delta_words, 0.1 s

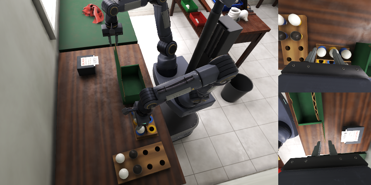R -119 704 821, 1 100 0, -98 1 -21, 25. L 26 816 362, -20 98 -5, -23 0 97, 55. Camera 944, 4 83 56, 100 -5 0

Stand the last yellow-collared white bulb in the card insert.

R right 0 L left 29 down 2 near 61 tipaway 0
